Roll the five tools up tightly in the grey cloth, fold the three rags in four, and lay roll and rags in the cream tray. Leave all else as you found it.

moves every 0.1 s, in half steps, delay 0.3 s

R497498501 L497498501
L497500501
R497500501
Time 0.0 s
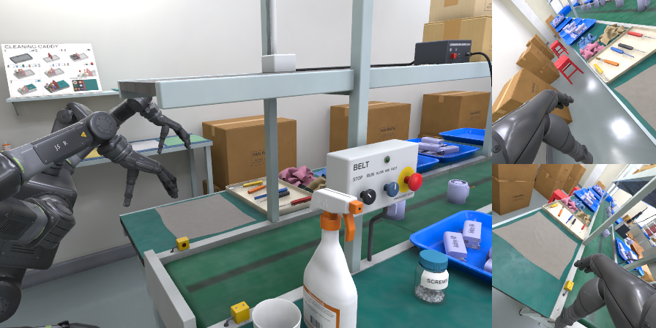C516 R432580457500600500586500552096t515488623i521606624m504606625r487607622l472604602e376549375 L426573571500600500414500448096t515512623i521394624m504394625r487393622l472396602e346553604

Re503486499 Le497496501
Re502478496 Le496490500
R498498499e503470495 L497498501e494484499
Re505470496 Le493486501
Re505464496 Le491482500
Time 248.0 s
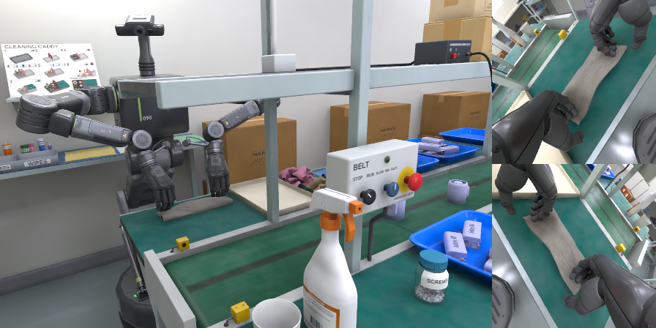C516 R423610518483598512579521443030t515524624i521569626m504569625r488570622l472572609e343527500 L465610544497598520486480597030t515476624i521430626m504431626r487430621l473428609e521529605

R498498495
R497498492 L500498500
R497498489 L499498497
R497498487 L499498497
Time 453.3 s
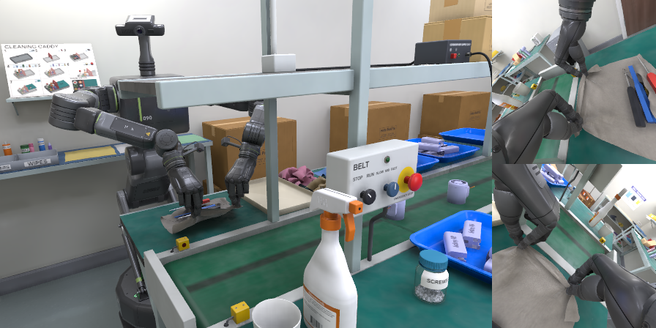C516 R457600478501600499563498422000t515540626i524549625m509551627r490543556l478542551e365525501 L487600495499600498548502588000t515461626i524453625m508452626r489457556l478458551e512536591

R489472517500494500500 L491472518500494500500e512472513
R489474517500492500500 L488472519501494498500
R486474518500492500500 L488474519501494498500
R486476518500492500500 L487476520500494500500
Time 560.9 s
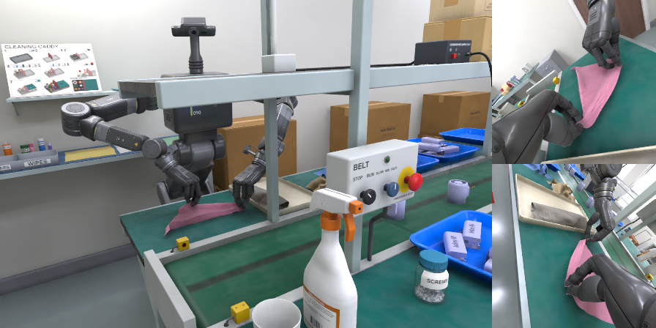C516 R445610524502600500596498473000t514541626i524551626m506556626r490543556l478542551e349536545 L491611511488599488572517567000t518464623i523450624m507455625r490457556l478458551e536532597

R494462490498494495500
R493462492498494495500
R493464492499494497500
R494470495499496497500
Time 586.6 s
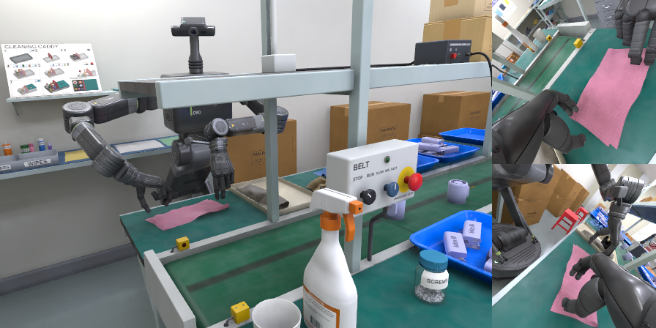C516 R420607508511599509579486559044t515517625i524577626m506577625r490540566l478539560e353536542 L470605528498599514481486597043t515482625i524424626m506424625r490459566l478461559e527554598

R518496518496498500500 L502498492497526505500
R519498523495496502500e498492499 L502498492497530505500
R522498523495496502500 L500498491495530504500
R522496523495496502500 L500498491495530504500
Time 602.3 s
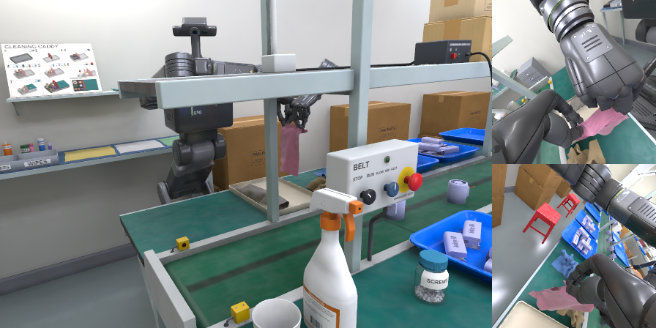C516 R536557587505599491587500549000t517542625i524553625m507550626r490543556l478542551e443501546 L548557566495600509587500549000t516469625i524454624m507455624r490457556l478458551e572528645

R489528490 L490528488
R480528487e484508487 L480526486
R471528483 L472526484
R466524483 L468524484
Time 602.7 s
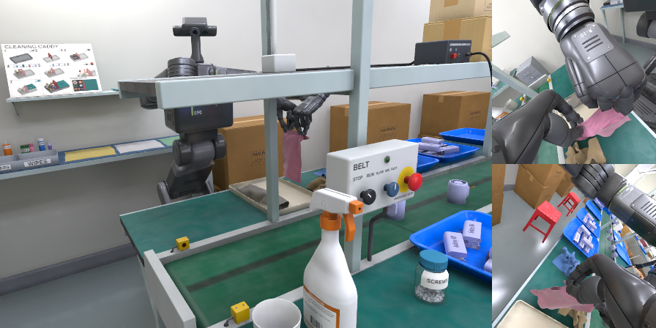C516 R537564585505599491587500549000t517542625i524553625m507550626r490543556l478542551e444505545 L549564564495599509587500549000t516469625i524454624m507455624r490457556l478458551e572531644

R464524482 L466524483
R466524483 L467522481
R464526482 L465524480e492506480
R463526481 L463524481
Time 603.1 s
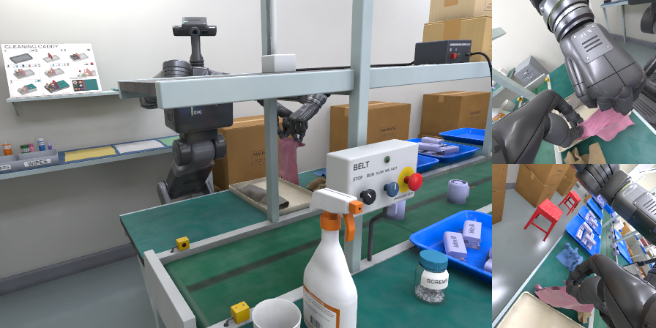C516 R532569581505599491587500549000t517542625i524553625m507550626r490543556l478542551e439506541 L543569561495599509587500549000t516469625i524454624m507455624r490457556l478458551e570534641

R460524482 L461524480
R460524482e470506485 L461524480
R461526480e471508485 L463524481
R463524481e470510485 L463524481
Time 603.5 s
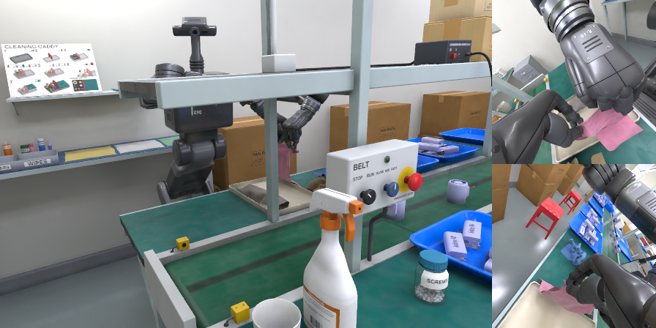C516 R525575577505599491587500549000t517542625i524553625m507550626r490543556l478542551e433508537 L536575557495599509587500549000t516469625i524454624m507455624r490457556l478458551e569536637

R463526481e465510485 L463526481
R463522481 L463524481
R463520484 L464518482
R463522485 L465520485
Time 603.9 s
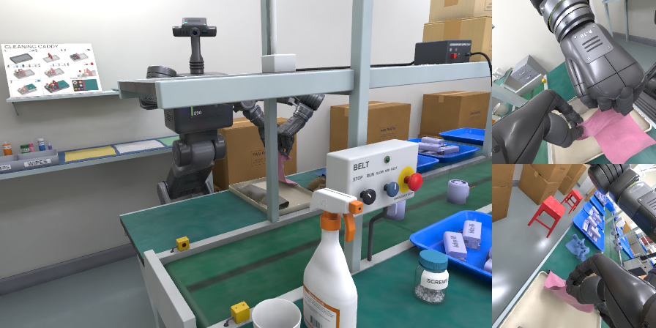C516 R518580573505599491587500549000t517542625i524553625m507550626r490543556l478542551e426510534 L529580552495599509587500549000t516469625i524454624m507455624r490457556l478458551e567539632

R466518483 L469518482
R468516484 L469516482
R467518485 L468516484
R469516486 L470516485
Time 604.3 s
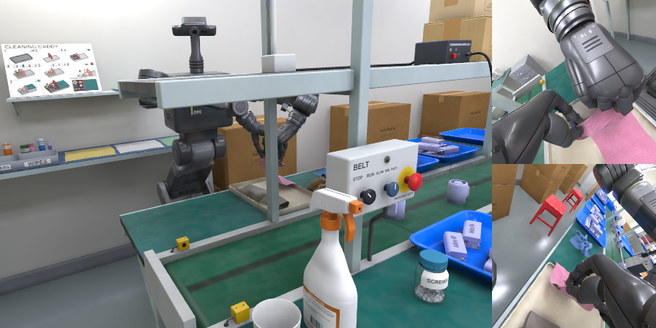C516 R511585569505599491587500549000t517542625i524553625m507550626r490543556l478542551e420512532 L522585549495599509587500549000t516469625i524454624m507455624r490457556l478458551e564541628

R474514489 L475512487
R479508492 L480508490500500500500
R488504496
L496500500
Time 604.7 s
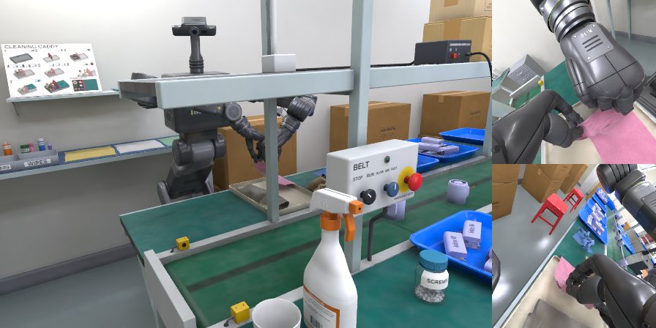C516 R505588566505599491587500549000t517542625i524553625m507550626r490543556l478542551e414514530 L517588545495599509587500549000t516469625i524454624m507455624r490457556l478458551e561543625

hold
hold
hold
hold
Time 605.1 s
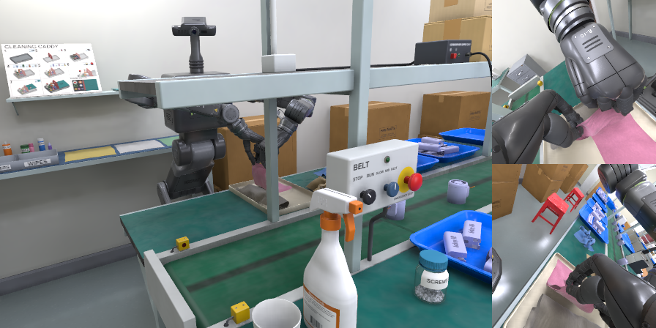C516 R504589565505599491587500549000t517542625i524553625m507550626r490543556l478542551e413515530 L515589545495599509587500549000t516469625i524454624m507455624r490457556l478458551e560543624

R497498501
R499498502 L501498503
R504500506 L506500505
R510504512 L511502510
R518506518500498500500e529502506 L519506516500498500500
R522508523e532500507 L525508522e516498522
R524510523 L528510523
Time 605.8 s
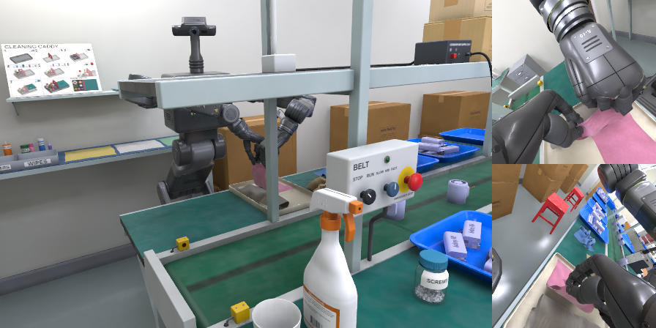C516 R505589566505599491587500549000t517542625i524553625m507550626r490543556l478542551e414515530 L516589545495599509587500549000t516469625i524454624m507455624r490457556l478458551e561543625

R522510523 L527508523500498500500
R520514522500498500500 L522514523
R521516520 L523516521
R521518520 L521518520
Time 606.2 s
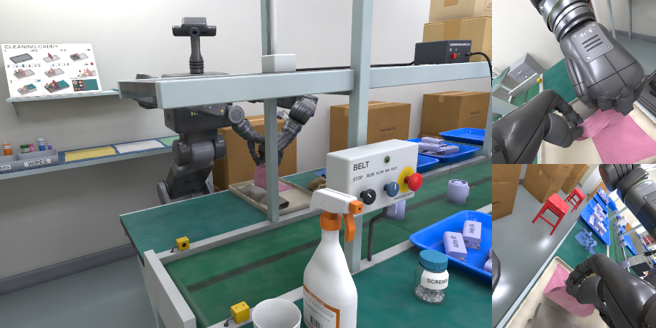C516 R510591570505599491587500550000t517542625i524553625m507550626r490543556l478542551e421516531 L521591549495599509587500550000t516469625i524454624m507455624r490457556l478458551e564544630

R520520519 L522518518500498500500
R520520519500498500500 L522520518
R516520517 L520520517
R512520515 L515520514
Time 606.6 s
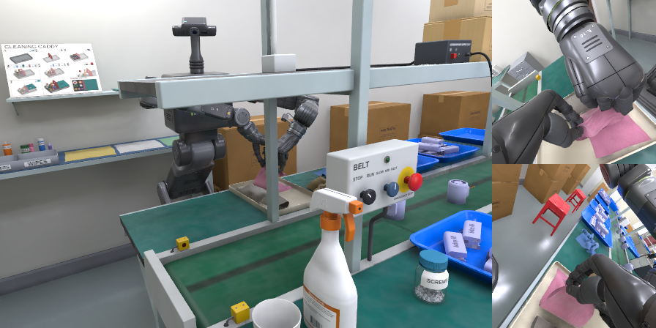C516 R514595574505599491586500550000t517542625i524553625m507550626r490543556l478542551e427519533 L526595553495599509586500551000t516469625i524454624m507455624r490457556l478458551e566545634

R506522510 L509518509500498500500
R500520504e510510503 L501520503
R496520500e504508502 L496520500
R490518497 L490518497
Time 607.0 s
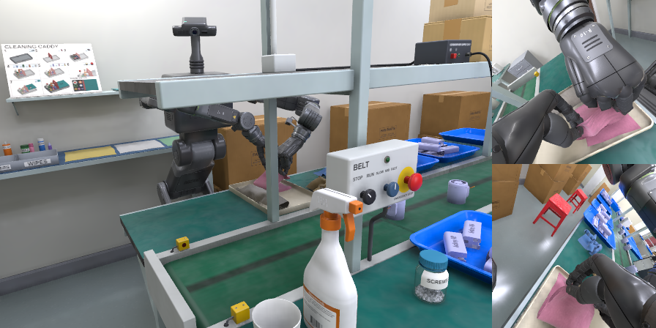C516 R518599577505599491586500551000t517542625i524553625m507550626r490543556l478542551e431522535 L530599557494599509586500551000t516469625i524454624m507455624r490457556l478458551e567547638

R488516496 L489514495
R485518495 L488518494
R486516493 L488516494
R486516493 L486514493
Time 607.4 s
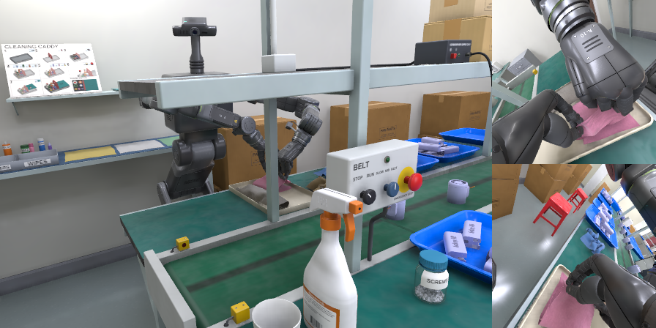C516 R517604576505599491586500551000t517542625i524553625m507550626r490543556l478542551e431524535 L529603556494599509585500552000t516469625i524454624m507455624r490457556l478458551e566549637

R487516495 L488514494
R488512496 L489512495
R490508497 L492508498
L494502499
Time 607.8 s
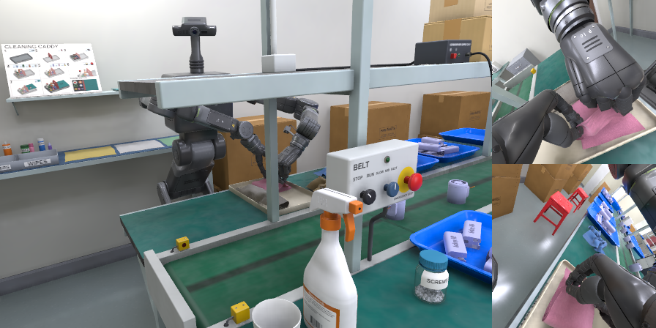C516 R515607575505599491586500551000t517542625i524553625m507550626r490543556l478542551e429526534 L527607555494599509585500552000t516469625i524454624m507455624r490457556l478458551e564551636

hold
hold
hold
R497504501 L498502499
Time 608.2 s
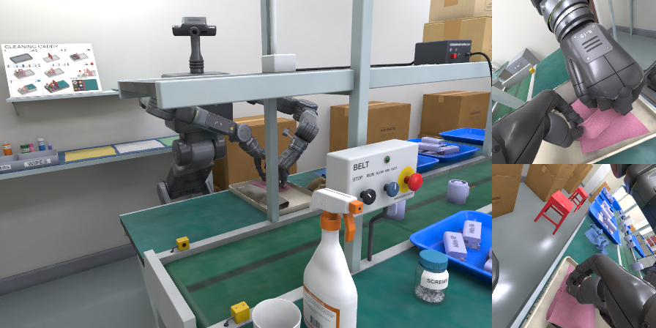C516 R514609574505599491586500551000t517542625i524553625m507550626r490543556l478542551e428527534 L526609554494599509585500552000t516469625i524454624m507455624r490457556l478458551e564552635

R496508500 L496508498
R496512500 L496512498
R496510500 L496510500
R496506500 L497506501
R497502501
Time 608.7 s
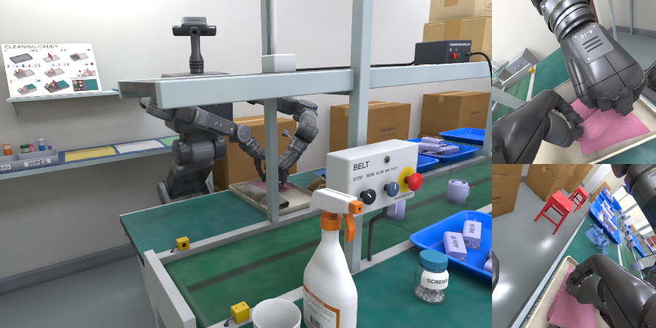C516 R514610574505599491586500551000t517542625i524553625m507550626r490543556l478542551e428528534 L526610554494599509585500552000t516469625i524454624m507455624r490457556l478458551e563553635

hold
hold
hold
R499498502t500515494i498495497m498493495r500500501l500499501 L502498501t500484495i497504498m498504498r500500501
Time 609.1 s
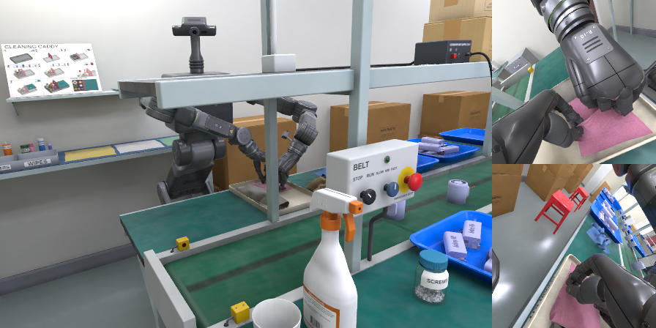C516 R513612574505599491586500551000t517542625i524553625m507550626r490543556l478542551e428529534 L525611554494599509585500552000t516469625i524454624m507455624r490457556l478458551e563553635

R503498504t499501498i500504499m499504498r500498503l501498502 L504498502t500494497i500493501m500492500r500501504l501501503
R504498505t498485500i500515501m499518500r500498506l500499505 L504498505t499506500i501481502m500479502r500502508l501502507
R504498506t498479500i500517500m500518499l500498505 L504498505t499510500i502478501m500476501r500501506l500502505
R504496505t498480501i500515500m500518500 L504498505t499512501i500480500m499480501
R504496505i500507500m500509500r500500502l500500502 L504498505i499488499r500500502l500500502
R504498505t500496500m500504500r500500502l501500502 L502498505m500496500r500500502
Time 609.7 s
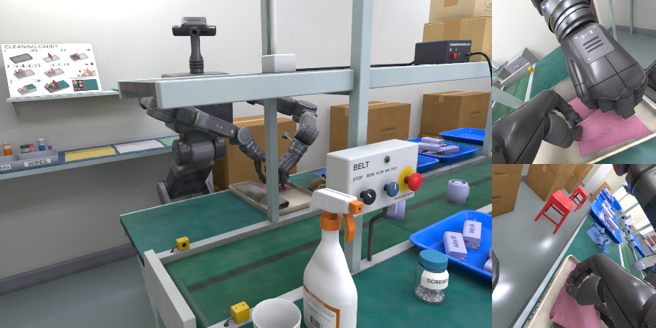C516 R514612575505599491586500551010t516536624i524562625m506560625r490541560l478540554e429529534 L526612554494599509585500552011t515469624i524444627m507442625r490459562l479460556e563553635

R504498505r500500502 L502498505e504492500
R503498504r500500502l501500502 L503498504r500500502l500500501e504492500
R503498504r500500502 L505496503r500501501
R503498504l500500501 L504496505r500501501
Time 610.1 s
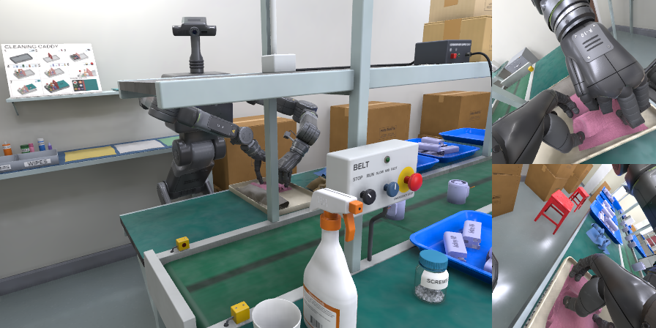C516 R515612575505599491586500551037t515521624i524573626m506573625r490541563l478540558e431529535 L528612555494599509585500552036t515479624i524428625m506427625r490459564l478460558e564553636

R504498505 L504496505
hold
hold
hold
